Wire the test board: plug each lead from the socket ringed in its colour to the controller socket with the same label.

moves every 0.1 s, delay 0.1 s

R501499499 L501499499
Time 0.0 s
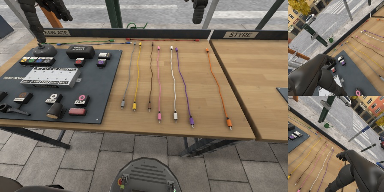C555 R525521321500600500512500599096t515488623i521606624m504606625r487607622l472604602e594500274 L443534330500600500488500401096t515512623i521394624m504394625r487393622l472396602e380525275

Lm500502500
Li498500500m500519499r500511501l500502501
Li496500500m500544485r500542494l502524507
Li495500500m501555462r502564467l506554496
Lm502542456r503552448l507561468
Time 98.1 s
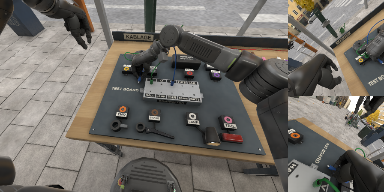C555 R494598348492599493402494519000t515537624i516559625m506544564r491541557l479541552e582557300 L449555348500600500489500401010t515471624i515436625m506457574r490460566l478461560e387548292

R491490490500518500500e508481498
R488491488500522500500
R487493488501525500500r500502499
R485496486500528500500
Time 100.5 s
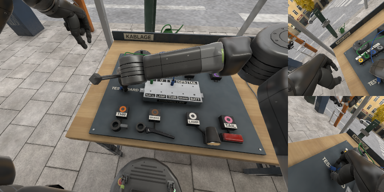C555 R477599333490599503470494595011t515529624i515565626m506544567r490541560l478539555e568539302 L449555348500600500489500401010t515471624i515436625m506457574r490460566l478461560e387548292

Rm500501504r500499505l501500502
Rm500500502r500499503
Rm500500502r500500502l501500502
R501497499m500500502r500500501l500500502
R501490499m500500502
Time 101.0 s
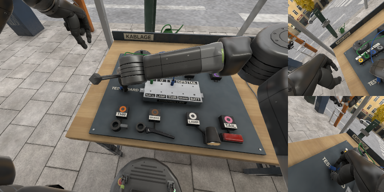C555 R477599333490599503470494595010t515529624i515565625m506544572r490540565l479539557e568539302 L449555348500600500489500401010t515471624i515436625m506457574r490460566l478461560e387548292

R500480499
R500471499l500500501e499483497
R501466499e501478495
R503461498
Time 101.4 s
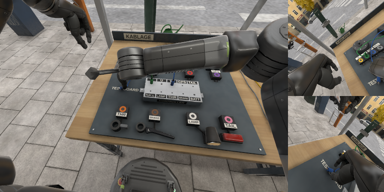C555 R476593333490599503470494595010t515529624i515565625m506543574r490540566l479539559e568535301 L449555348500600500489500401010t515471624i515436625m506457574r490460566l478461560e387548292

R505456497499501501500
R509454496498502501500
R513450495497502502500
R519448493496503503500e516477488
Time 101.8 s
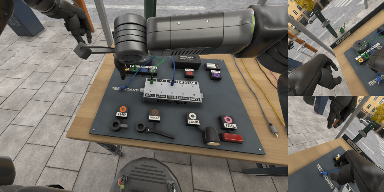C555 R478576333489599502471495596010t515529624i515565625m506543574r490540566l478539560e570527299 L449555348500600500489500401010t515471624i515436625m506457574r490460566l478461560e387548292

R525448490496504504500e521478486
R533454489496505505500e529485485
R540464489496506506500e535492484
R548476489497507506500e543498481
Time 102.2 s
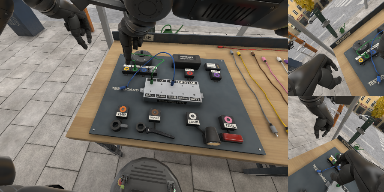C555 R488556329484599498476498597010t515529624i515565625m506543574r490540566l478539560e580518293 L449555348500600500489500401010t515471624i515436625m506457574r490460566l478461560e387548292

R555486487498508506500e551505477
R560493486499509507500e555511472
R563496487499510508500e556516467
R563497487499510508500e553518462
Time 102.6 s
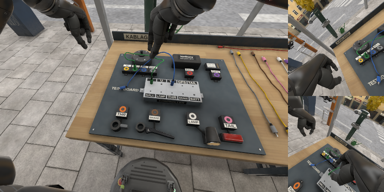C555 R508549325474597497488499599010t515529624i515565625m506543574r490540566l478539560e600520284 L449555348500600500489500401010t515471624i515436625m506457574r490460566l478461560e387548292

R561497486499510507500e548519459
R559498487499509506500e543519456
R556497487500509506500
R548498489500508505500
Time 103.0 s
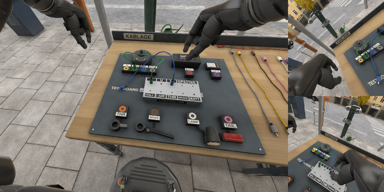C555 R533548320464593501502500600010t515529624i515565625m506543574r490540566l478539560e621527267 L448555348500600500489500401010t515471624i515436625m506457574r490460566l478461560e387548292

R538498491500506504500
R521499495500503502500
R507499498
hold
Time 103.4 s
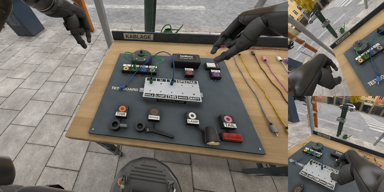C555 R549547317458591505511500599010t515529624i515565625m506543574r490540566l478539560e630534253 L448554348499600500489500401010t515471624i515436625m506457574r490460566l478461560e387548292

hold
hold
hold
L508504494501494501500
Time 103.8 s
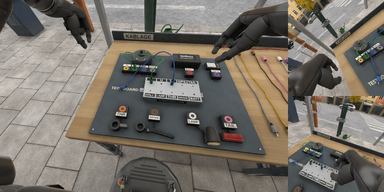C555 R549547317458591505511500599010t515529624i515565625m506543574r490540566l478539560e630534253 L448555348500600500489500401010t515471624i515436625m506457574r490460566l478461560e387548292

L516510489501487502500
L524516485501481504500e517490515
L528519483501478505500e523482518
L531520482501475506500e531476522
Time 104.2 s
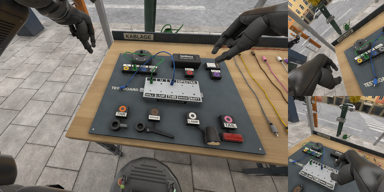C555 R549547317458591505511500599010t515529624i515565625m506543574r490540566l478539560e630534253 L454559345497600501505501400010t515471624i515436625m506457574r490460566l478461560e391547296

L533522481501474506500e540468523
L532523481500474506500e543456518
L529524482500476506500e544454514
L522526486500480505500e541468510
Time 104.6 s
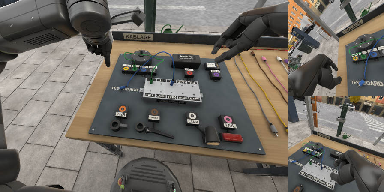C555 R549547317458591505511500599010t515529624i515565625m506543574r490540566l478539560e630534253 L467569338488599499539504408010t515471624i515436625m506457574r490460566l478461560e405534304

L516530489499485503500e535481508
L509533493499491501500e523487504
L504534496499495501500e516492503
L501529499e510493501
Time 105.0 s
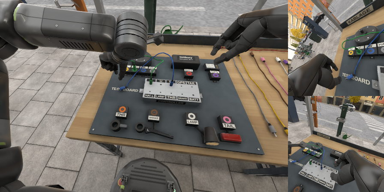C555 R549548318458591505511500599010t515529624i515565625m506543574r490540566l478539560e630534253 L474581334483598495558506419010t515471624i515436625m506457574r490460566l478461560e419524308

L500522499e509493500
L499514498e503497500
Le501499500
hold
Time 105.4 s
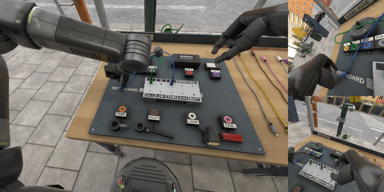C555 R549547317458591505511500599010t515529624i515565625m506543574r490540566l478539560e630534253 L474591333482598494560506420010t515471624i515436625m506457574r490460566l478461560e423521308

hold
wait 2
L499499500
L498499500
hold
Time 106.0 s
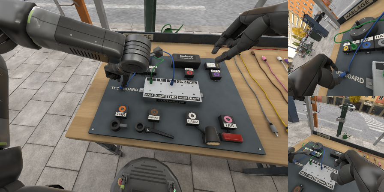C555 R549547317458591505511500599010t515529624i515565625m506543574r490540566l478539560e630534253 L474591333482598494559506420010t515471624i515436625m506457574r490460566l478461560e423521308

hold
hold
L499502500e500499500
L499506500e503498500
L500509500500501501500e506495500
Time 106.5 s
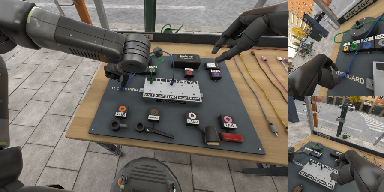C555 R549547317458591505511500599010t515529624i515565625m506543574r490540566l478539560e630534253 L474591333482598494559506420010t515471624i515436625m506457574r490460566l478461560e423521308

L501511499e508497501
L500511500499501501500e506500502
L500511500
L500509500499501501500
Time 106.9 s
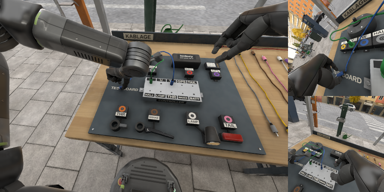C555 R549547317458591505511500599010t515529624i515565625m506543574r490540566l478539560e630534253 L474596333481598494558506419010t515471624i515436625m506457574r490460566l478461560e425520308

L500509499
hold
hold
Lt501497500i500503500
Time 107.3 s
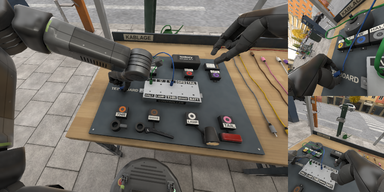C555 R549548318458591505511500599010t515529624i515565625m506543574r490540566l478539560e630534253 L475600334480598493558506418010t514471624i515436625m506457574r490460566l478461560e427523310

Lt501494500i500505500
Li500505500
Lt500495500i500505500
Lt500495500i501505500
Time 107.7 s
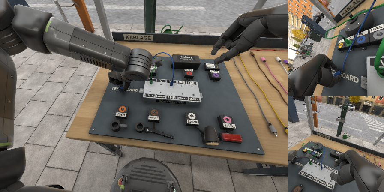C555 R549548318458591505511500599010t515529624i515565625m506543574r490540566l478539560e630534253 L475600334480598493558506418003t515466625i515440626m506457574r490460566l478461560e427523310

Lt500498499i500503499
Lt501494498i501506498m500500498r500500498l501500499
Lt501493497i501507497m500500497r500500497l501500497
Lt501491498i501508498m500500497
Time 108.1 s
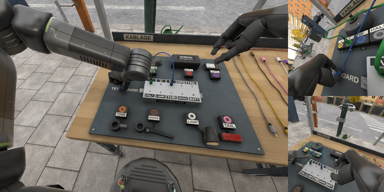C555 R549548318458591505511500599010t515529624i515565625m506543574r490540566l478539560e630534253 L475600334480598493558506418002t515466624i516442626m506456573r490460565l479461559e427523310

L499497499t501493498i501506498m500500497r500500497l501500497
L499495499500501500500t501495499i501504499m500500497r500500497l500500498
L498495498500506500500m500500497l500499498
L496497496500511501500r500499498
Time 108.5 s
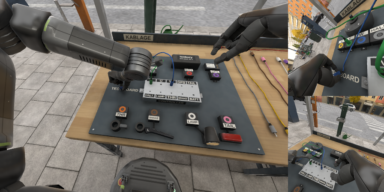C555 R549548318458591505511500599010t515529624i515565625m506543574r490540566l478539560e630534253 L474599334480598493557506418001t515465624i516441626m506456569r490460561l479461555e426522309

L495498495500516501500
L495498494500518501500
L495499494500519501500
L495499494499519502500
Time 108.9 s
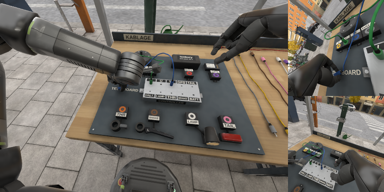C555 R549548318458591505511500599010t515529624i515565625m506543574r490540566l478539560e630534253 L473598332477597498537506407002t515465624i516441626m506456568r490459560l479460555e421521308

L495499494499519502500e482497492
L495499493500519501500e481496490
L495499493500518501500e480497490
L495500494500517501500e481501491
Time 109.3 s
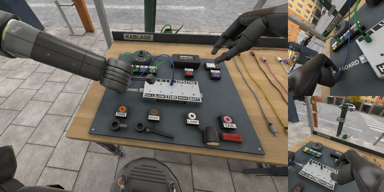C555 R549547317458591505511500599010t515529624i515565625m506543574r490540566l478539560e630533253 L471598330475597504510506401002t515465624i516441626m506456568r490459560l479460555e414519304

L496502496500513501500e485503494
L497505496500509501500e491503497
L499505498500505502500
L500504499501502504500
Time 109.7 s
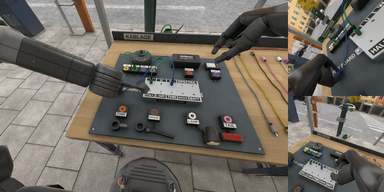C555 R549547317458591505511500599010t515529624i515565625m506543574r490540566l478539560e630534253 L470599329475596508493506400002t515465624i516441626m506456568r490459560l479460555e408520301

L501504499501500509500
L501505499501499514500
L502505500501499518500t502495499i500506499
L501505500501499520500t503494499i501507498m500500499
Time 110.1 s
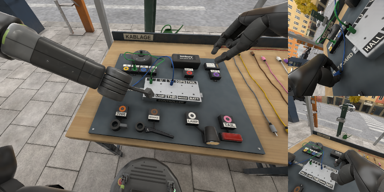C555 R549547318458591505511500599010t515529624i515565625m506543574r490540566l478539560e630534254 L470600329461592510491507401001t514465624i516441626m506456568r490459560l479460555e415519305

L501505499501500520500r500499499l500500499e545497511
L501505499501500520500t504493498i501508497m500499498l500499499e545498509
L500505499501499520500m500499498r500499498l500499498e543503508
L500505499501499519500m500500498e541505506
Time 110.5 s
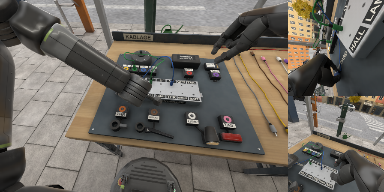C555 R549547318458591505511500599010t515529624i515565625m506543574r490540566l478539560e630534254 L471600329437577511490505401001t514465624i516442626m506456567r490458559l478459554e432517309

L500504499501500512500i501507498
hold
hold
L495498500500501500500
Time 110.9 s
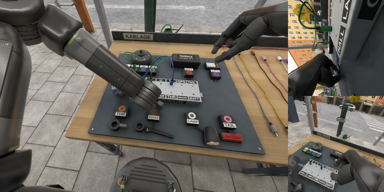C555 R549547317458591505511500599010t515529624i515565625m506543574r490540566l478539560e630534254 L471600329427567511489505401001t514465624i516442625m506456565r490458558l478459552e443518310

L492494502500503500500
L484493507
L477495511t502494499i501505499
L472497515t501495499i501504499m500500501r500500501l500500501
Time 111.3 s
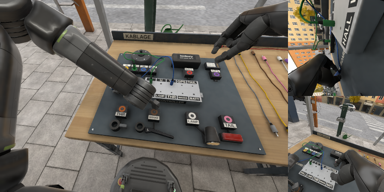C555 R549547317458591505511500599010t515529624i515565625m506543574r490540566l478539560e630534253 L466598331427567513486504401002t516465624i516442626m506456565r490458558l478459552e439516309

L470499516m500500502
L474501514r500500502l501501502
L480502510t500495498e483499496
L488503506e492499498
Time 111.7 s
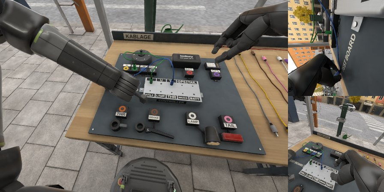C555 R549547317458591505511500599010t515529624i515565625m506543574r490540566l478539560e630534253 L456599337427567513486504401002t517465625i516441626m506456567r490458560l479459554e428516307

L494503502
L498504499
L499503499
L499504499
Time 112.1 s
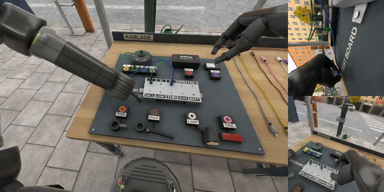C555 R549548317458591505511500599010t515529624i515565625m506543574r490540566l478539560e630534253 L454601338427567513486505401002t516465624i516441626m506456567r490458560l479460555e426516307

L499503499
R499499499
hold
hold
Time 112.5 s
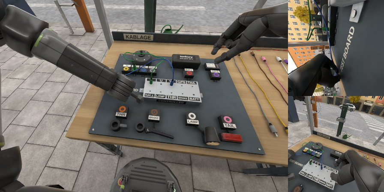C555 R549548317458591505511500599010t515529624i515565625m506543574r490540566l478539560e630534253 L453602338427567513486505401001t515464624i516441626m506456567r490458560l479460555e426517307

L502491499500500499500i501506498m500500501
L505481499500500498500i501507498
L508471499500501497500t501495499m500500499r499500499l500500499
L509467498499501495500t500495499
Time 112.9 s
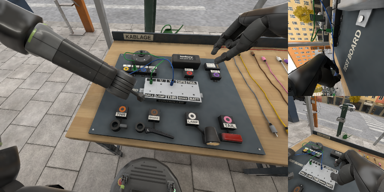C555 R549548317458591505511500599010t515529624i515565625m506543574r490540566l478539560e630534253 L455597338428568513486505401001t516465624i516442626m507456568r490458560l479460555e425515306

L511466499498501490500i500506498e483482483
L511468501498501486500e477484481
L512471502497502482500
L512472503496503479500
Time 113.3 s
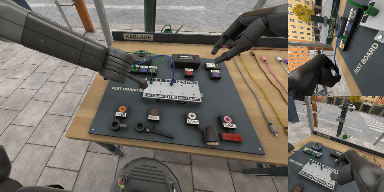C555 R549547317458591505511500599010t515529624i515565625m506543574r490540566l478539560e630534253 L460584338440579513485504401001t516465624i516443625m507456566r490458559l479460554e418508299

L512473504495503478500
L512475504495503478500
L512475504494503477500
L512477504494503477500
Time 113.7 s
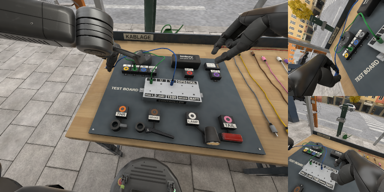C555 R549547317458591505511500599010t515529624i515565625m506543574r490540566l478539560e630534253 L467574340467594508482502402001t516465624i516443625m507456566r490458559l479460554e405509292

L511481504494504478500e476512489
L509484505494504478500e478514490
L508487505494504477500e478518491
L507491506494504477500
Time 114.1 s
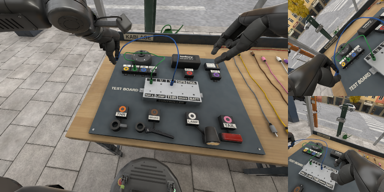C555 R549547317458591505511500599010t515529624i515565625m506543574r490540566l478539560e630534253 L473567342499600501477500403001t516465624i516443625m507456566r490458559l479460554e395514288

L506494506494505477500
L506496506493505477500
L506496506493504478500
L507496507493504478500
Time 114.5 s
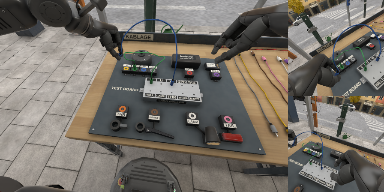C555 R549547317458591505511500599010t515529624i515565625m506543574r490540566l478539560e630534253 L477565344530595491470500404001t516465624i516443625m507456566r490458559l479460554e387524285

L507496507493504479500
L506497506493504480500
L505497505495503483500e496516501
L504498504496503486500e497513501
